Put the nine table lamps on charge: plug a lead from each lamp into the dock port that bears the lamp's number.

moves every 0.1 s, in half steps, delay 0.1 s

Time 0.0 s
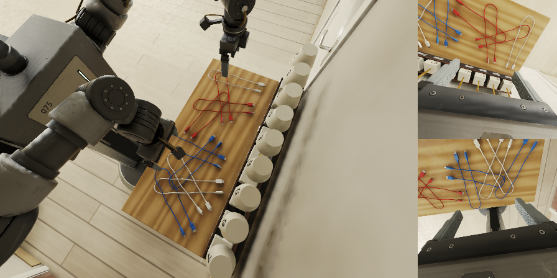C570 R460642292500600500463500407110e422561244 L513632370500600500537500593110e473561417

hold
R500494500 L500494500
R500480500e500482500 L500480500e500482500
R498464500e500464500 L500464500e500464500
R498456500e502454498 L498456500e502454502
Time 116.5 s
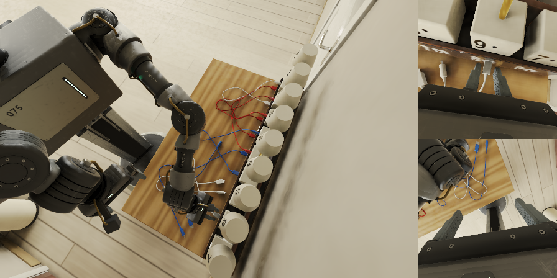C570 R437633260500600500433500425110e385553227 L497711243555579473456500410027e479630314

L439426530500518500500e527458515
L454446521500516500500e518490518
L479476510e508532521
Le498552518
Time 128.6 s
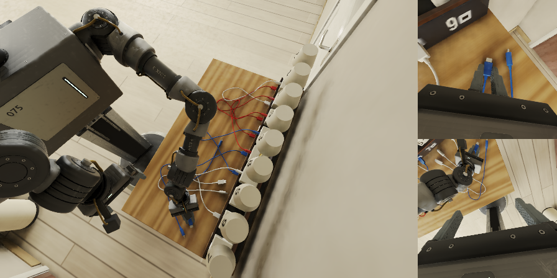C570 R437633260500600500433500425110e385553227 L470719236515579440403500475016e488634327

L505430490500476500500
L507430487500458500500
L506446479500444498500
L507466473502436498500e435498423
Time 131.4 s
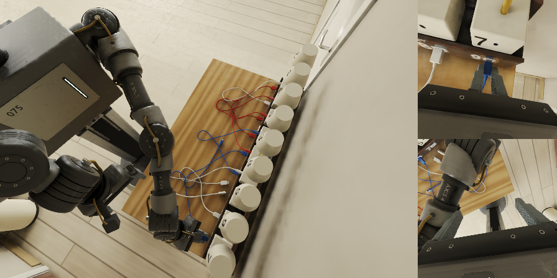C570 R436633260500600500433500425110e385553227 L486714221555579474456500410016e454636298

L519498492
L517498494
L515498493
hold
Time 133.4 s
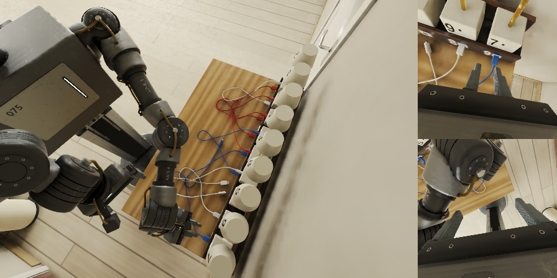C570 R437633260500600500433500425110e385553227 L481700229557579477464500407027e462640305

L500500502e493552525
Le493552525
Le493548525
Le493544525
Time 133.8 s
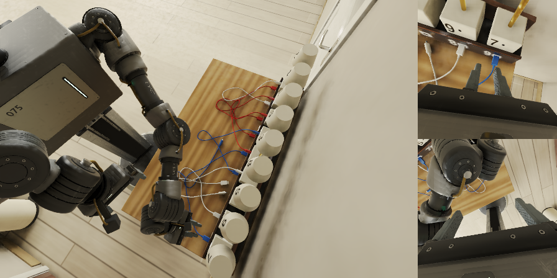C570 R437633260500600500433500425110e385553227 L481700229558578478464500407027e461650309

Le493538525
Le493536525
Le496530522
Le496526520
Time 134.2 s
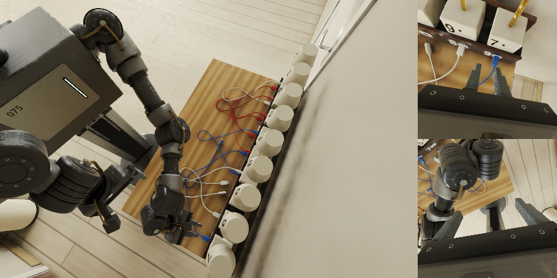C570 R437633260500600500433500425110e385553227 L481701229558579478464500407027e459658314

L505496511498496500500
L521484554498484498500
L538476596498470498500
L554482622500462498500e523552575
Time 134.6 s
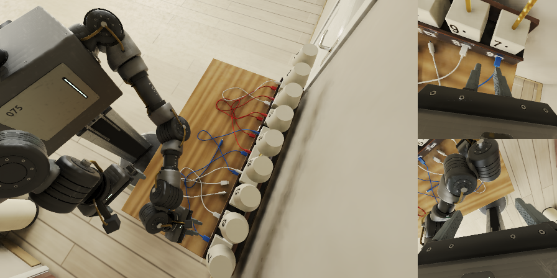C570 R437633259500600500433500425110e385553227 L482699233559578480468500405027e459663319

L564496625500460496500e528542577
L562522617500458496500
L555540594500460496500
L534552560500472498500
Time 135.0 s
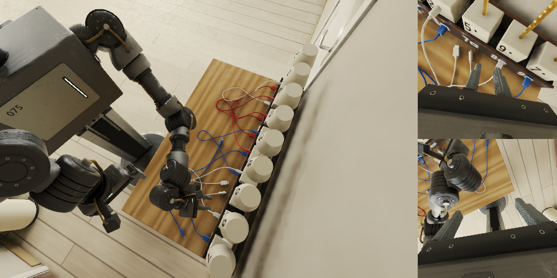C570 R437633260500600500433500425110e385553227 L493698257563577495493499400027e464672333

L515550530502486498500
L503530510
L500510502500498500500
L500500500
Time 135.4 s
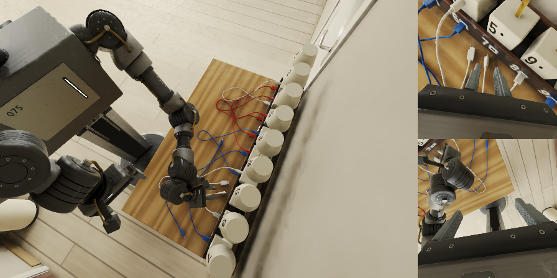C570 R437633260500600500433500425110e385553227 L498707265564576504506500400027e466673339

hold
hold
L512508501500498500500
L532520503500492500500
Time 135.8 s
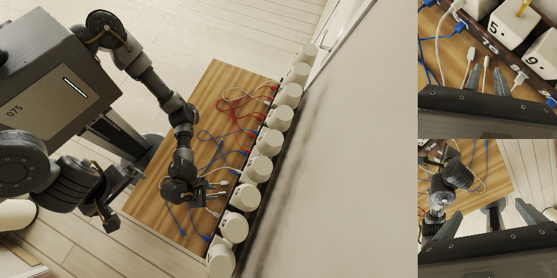C570 R437633260500600500433500425110e385553227 L498708265564577504507500400027e466673339

L538532504500490498500
L530540503
L514540501
L506530501
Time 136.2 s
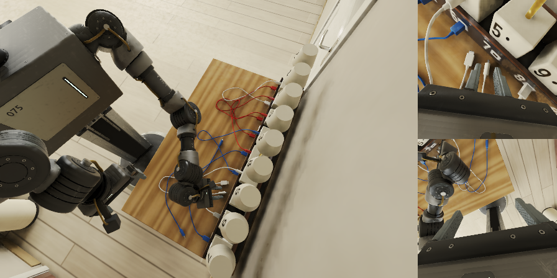C570 R437633260500600500433500425110e385553227 L504714265564576507512500401027e468671338

L502520500
L500512500
L500506500
hold
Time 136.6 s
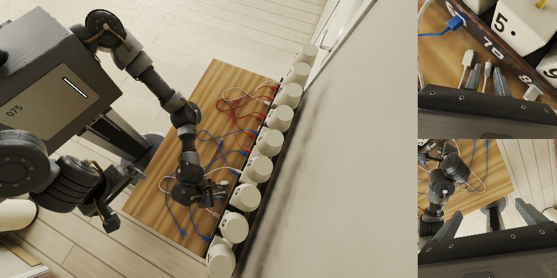C570 R437633260500600500433500425110e385553227 L504718265565576507511500401027e468671338

L500500500500500502473
hold
L498500500
hold
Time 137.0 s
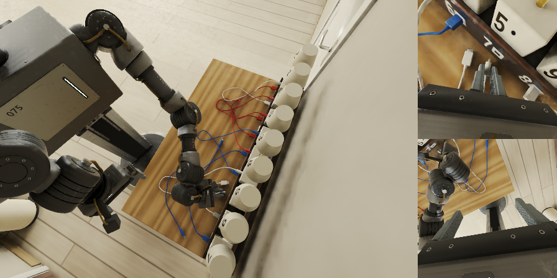C570 R437633260500600500433500425110e385553227 L505718265564577507511500401011e468671338

hold
L500502500
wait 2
L500478498
L497450494500502500500
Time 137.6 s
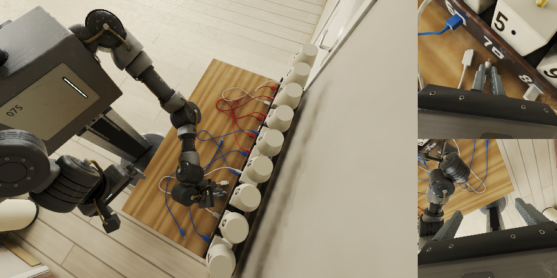C570 R437633260500600500433500425110e385553227 L504718265564577507511500401011e468671338

L484418476500512500500
L468406457500524498500
L445414426500532498500
L428438402502538500500
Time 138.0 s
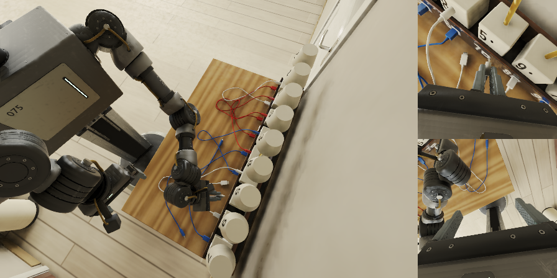C570 R437633260500600500433500425110e385553227 L500703259565576500500499400011e467671336

L417466387502538500500
L419482383500540500500
L434500381498544500500
L457512387498544500500
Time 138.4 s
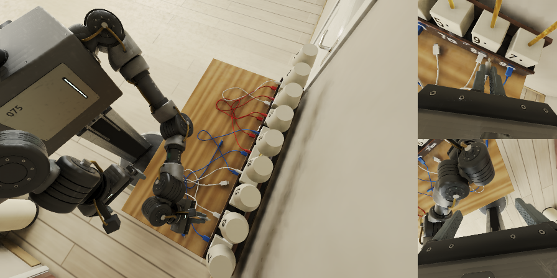C570 R437633259500600500433500425110e385553227 L485696237563576484474501403011e461665322

L489524414498532502500
L513528447500518502500
L520522478
hold
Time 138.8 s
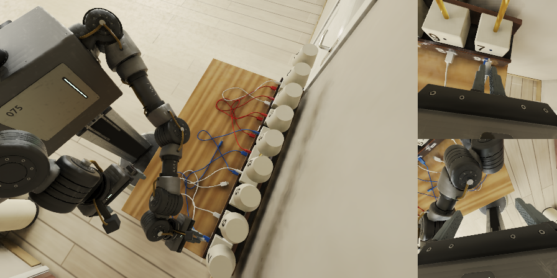C570 R437633260500600500433500425110e385553227 L483701222558576472456501410011e460656313

hold
hold
hold
hold
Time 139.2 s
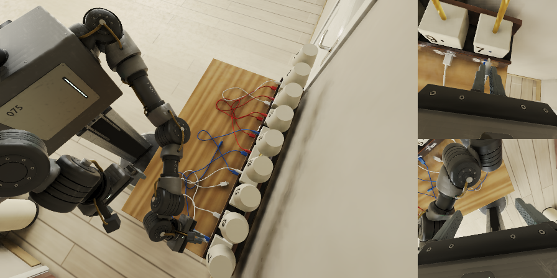C570 R437633260500600500433500425110e385553227 L484701222558576472456500410011e460655312

hold
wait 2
L504498498
L508498497
L511496495
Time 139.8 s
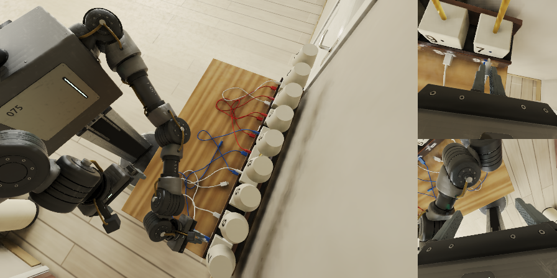C570 R437633260500600500433500425110e385553227 L484701222558577472456500410011e460655312

L511498495
L511498495
L508500497
L509500495
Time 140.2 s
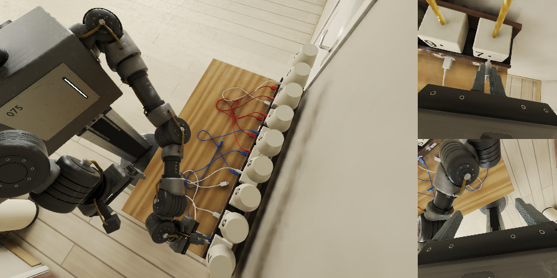C570 R437633260500600500433500425110e385553227 L487701221558577472456500410011e460653312

L511500495
L511498495
L513498495
L513498493498500500500
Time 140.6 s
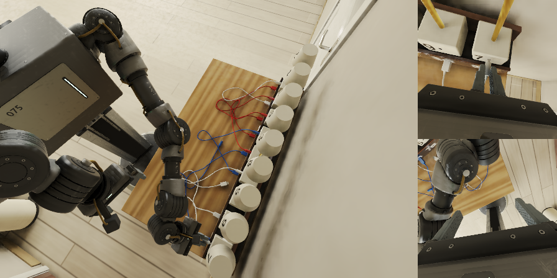C570 R437633260500600500433500425110e385553227 L488701220558577472456500410011e460652311

L515498493
L517500494
L519500492
L517500494
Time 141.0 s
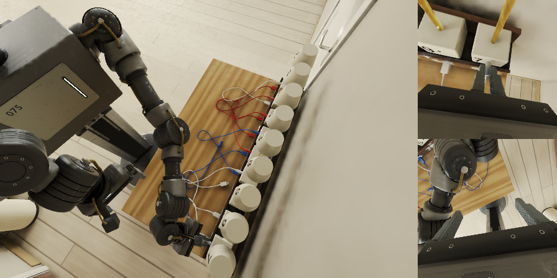C570 R436633260500600500433500425110e385553227 L490701219557577472456500410011e460651310

hold
hold
hold
L508498497
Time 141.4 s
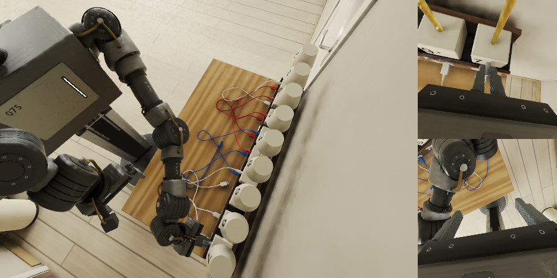C570 R436633260500600500433500425110e385553227 L490701219557577472456500410011e460650309

L502498498498500498515
L502498500498500498511
hold
hold
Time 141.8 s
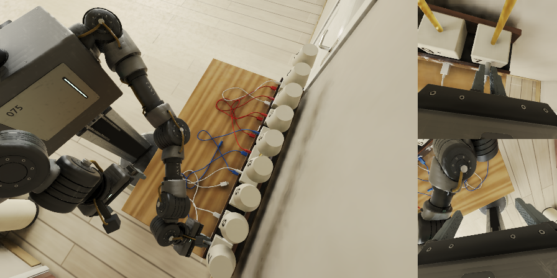C570 R437633260500600500433500425110e385553227 L490701219557577472456500410019e461651310

L496498502
L485484507
L471470513500504500500
L443456524500514500500
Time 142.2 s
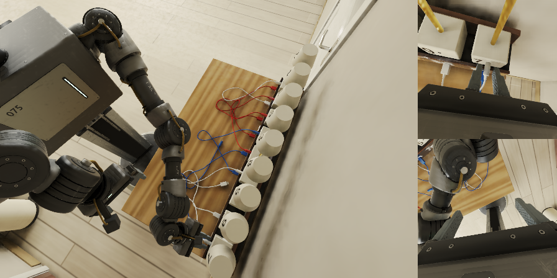C570 R437633260500600500433500425110e385553227 L489700219558577472456500410022e461651310

L418454534500524500503e488562541
L399478542500538500500e478580554
L389510545500548500500
L399548540500552498500
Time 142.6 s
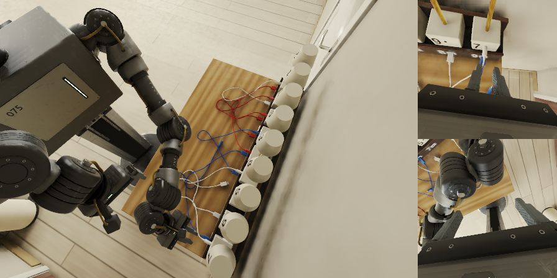C570 R437633260500600500433500425110e385553227 L475692225552577463442499418025e459662318

L419568530500548498500
L448570517502534500500
L473558507502518502500
L490534503
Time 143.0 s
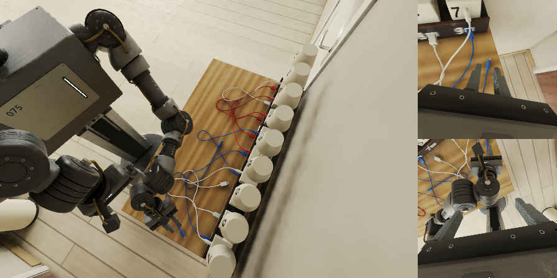C570 R437633260500600500433500425110e385553227 L458703231540576449420500439025e460671329

L498514502
hold
hold
hold
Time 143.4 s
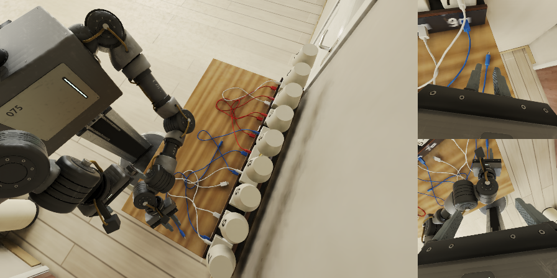C570 R437633260500600500433500425110e385553227 L457707232538577448419500442025e462671330

L507508489500498500500
L514514477500494500500
L519516470500492500500
L517520472500492500500
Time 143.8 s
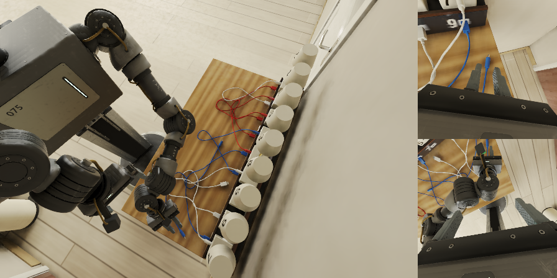C570 R437633260500600500433500425110e385553227 L459709229539577449420500440025e462669328

L514528477500494500500
L510536485
L507534491
L504528496
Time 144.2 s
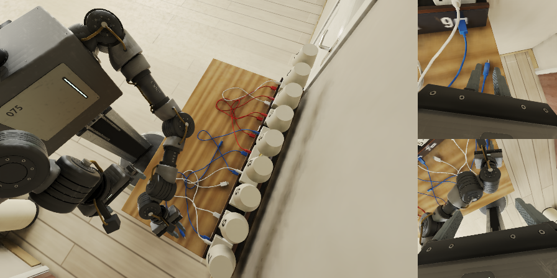C570 R437633260500600500433500425110e385553227 L462715224541577450422500437025e462665324

L502518500
L500510502
hold
hold
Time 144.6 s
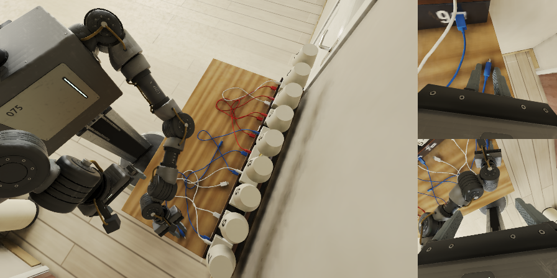C570 R437633260500600500433500425110e385553227 L462718224541577450422500437025e462665323

L500500500
L500500500500500500475
hold
L500500500
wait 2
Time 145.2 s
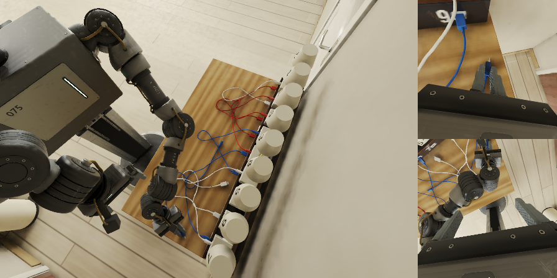C570 R437633260500600500433500425110e385553227 L462718224540577450422500437011e462665323

hold
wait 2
L500480500
L502454502
L506422505500496500500
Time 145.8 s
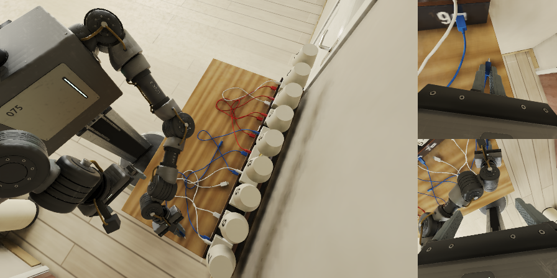C570 R437633260500600500433500425110e385553227 L462716224540577450422500437011e463665323

L515402514500490500500
L537402534500478500500
L562418559500468500500
L584456579500462498500
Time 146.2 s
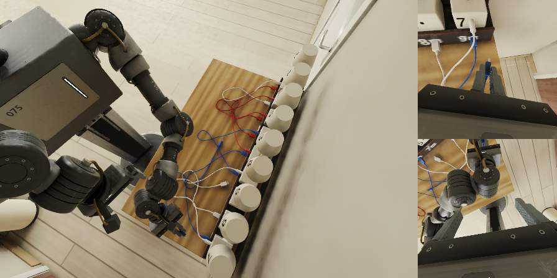C570 R437633260500600500433500425110e385553227 L467699229544577454428499430011e461667324

L596490584500460498500
L603516571500462498500
L600528546500466500500
L581530518502476500500
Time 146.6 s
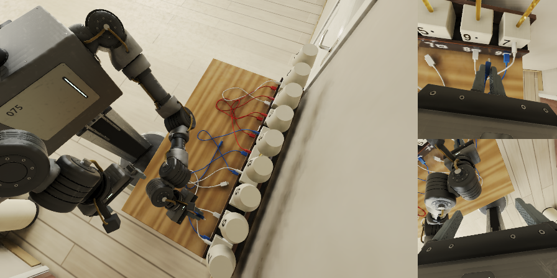C570 R437633260500600500433500425110e385553227 L485697243555576466448500414011e463672332

L555524498
L527514493500496500500
L510504497
hold
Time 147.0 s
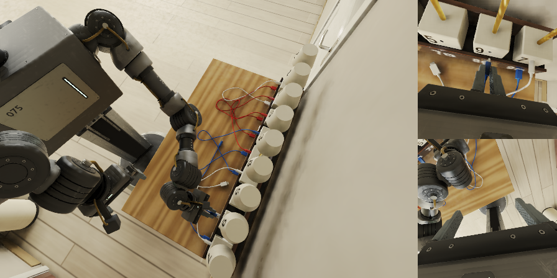C570 R437633259500600500433500425110e385553227 L495701244558577472456500410011e469667333

hold
hold
L500500498
L504500496
L508498497e502500500
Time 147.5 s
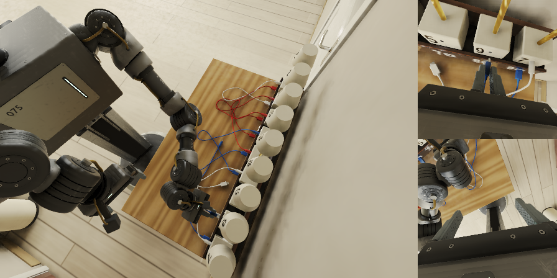C570 R437633260500600500433500425110e385553227 L495701244558577471456500410011e469667333

L512498497e502500500
L512500497
L511498495
L511500495
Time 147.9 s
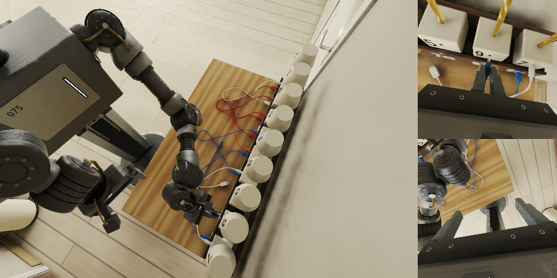C570 R437633260500600500433500425110e385553227 L498701243557577471456500410011e470667333

L509500495
L511500495
L511500495
L513500493
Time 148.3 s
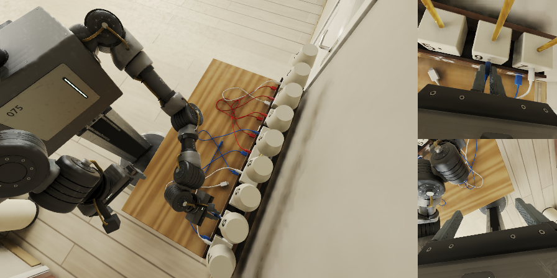C570 R437633260500600500433500425110e385553227 L499701242557577471456500410011e471665332

L515500493
L517500492
L517500492
L515500493
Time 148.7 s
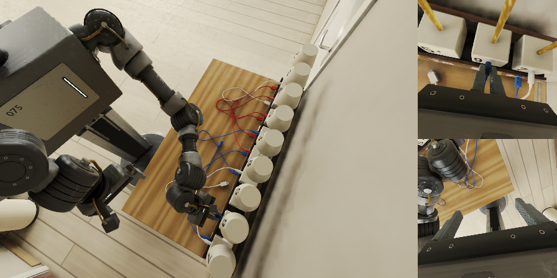C570 R436633260500600500433500425110e385553227 L501701241557577472456500410011e471664331

hold
hold
hold
L506500497
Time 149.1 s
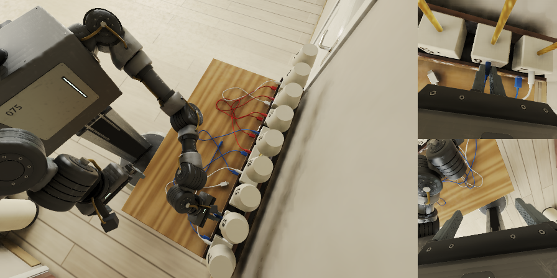C570 R436633260500600500433500425110e385553227 L501701241557577472456500410011e471664331

L502500498498500498514
L500498500498500498511
hold
hold
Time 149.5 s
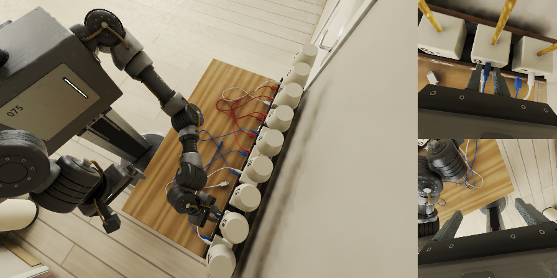C570 R437633260500600500433500425110e385553227 L501701241557577472456500410025e471664331

L496498502
L487486507
L478474514500498500500
L469458531500486500500
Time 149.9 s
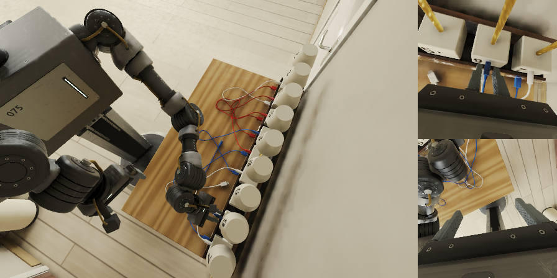C570 R437633260500600500433500425110e385553227 L500700242558577471456500410022e471665332

L464452553502474500506
L480466576502460502500
L501492593502450502506
L520520599502444502500
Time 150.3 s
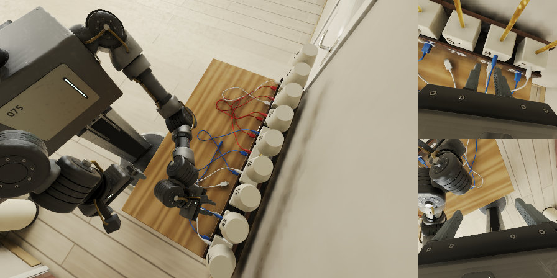C570 R437633260500600500433500425110e385553227 L494692251560577480469500405028e463672332

L529540595502444502500
L526552581502448502500
L518558562500454502500
L508552537500470502500
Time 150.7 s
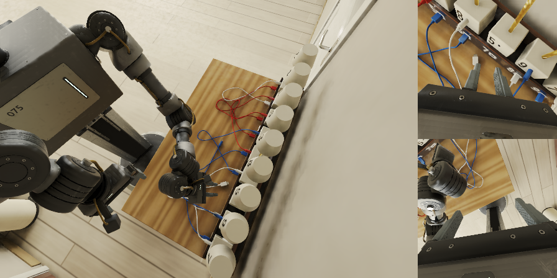C570 R437633260500600500433500425110e385553227 L499698269562578503505500400029e462677339

L502544518500484500500
L499526506
hold
hold
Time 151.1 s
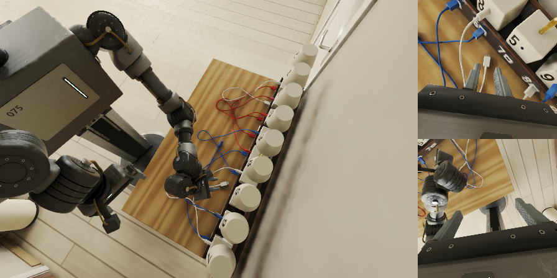C570 R437633260500600500433500425110e385553227 L500707274561579512520500402029e463677342

L500500500
hold
L510508501502498500500
L530520505502494500500
L537532508500494502500
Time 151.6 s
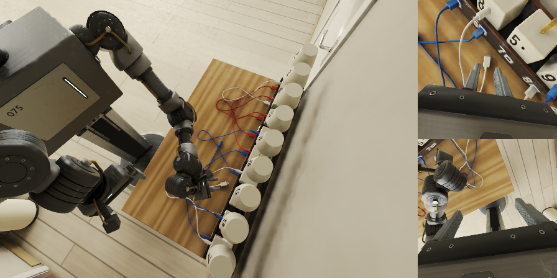C570 R437633260500600500433500425110e385553227 L500708274561579512520500402029e463677341

L529540507
L516540504
L508532503500500500500
L502522500
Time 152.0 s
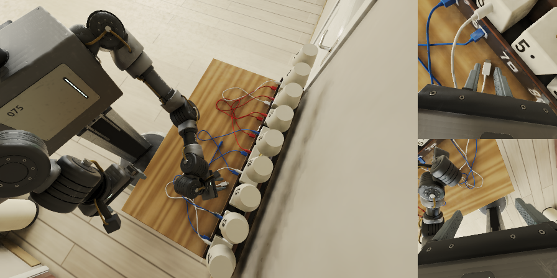C570 R437633260500600500433500425110e385553227 L506715275560579514523500403029e466676343

L500514500
hold
L500502500
hold
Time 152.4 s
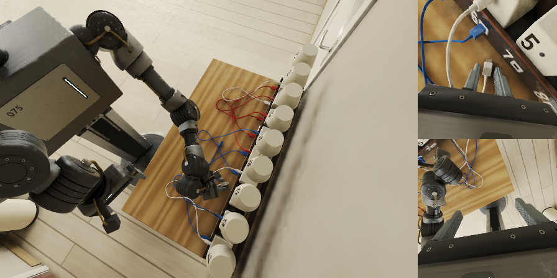C570 R437633260500600500433500425110e385553227 L506718275560579514523500403029e467675343

L498500500500500500471
hold
hold
hold
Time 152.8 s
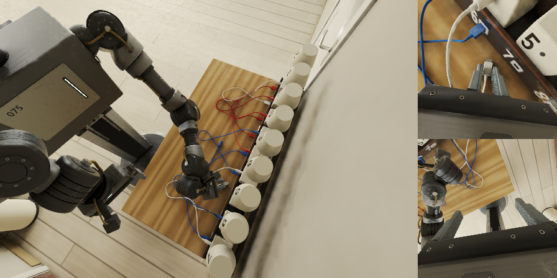C570 R437633260500600500433500425110e385553227 L506718275560579514523500403016e467675343

hold
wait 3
L500482500
L500462500500504500500
L494442495500518500500
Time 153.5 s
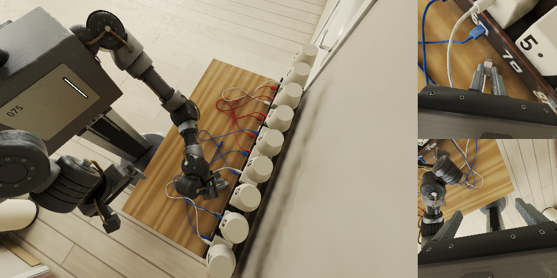C570 R437633260500600500433500425110e385553227 L506716275560579514523500403016e467675343

L486438495500534498500
L475450493500544498500
L469468493500552500500
L467490489500554500500
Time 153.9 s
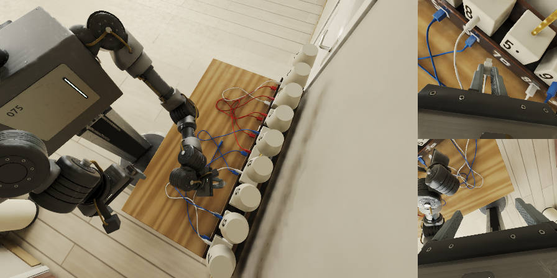C570 R437633260500600500433500425110e385553227 L503706274562579499499500400016e465678346

L473506485500554500500
L492524479500550500500
L515538475500544500500
L527540475500528502500
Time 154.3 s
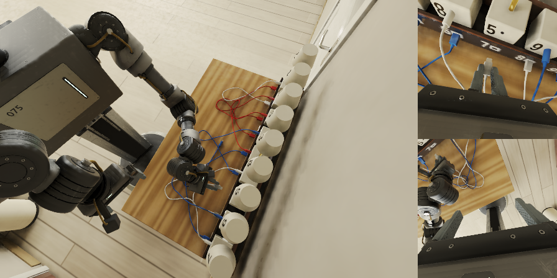C570 R437633260500600500433500425110e385553227 L499708271558579478464500407016e464681353

L528534481500514502500
L517520490
hold
L500500500
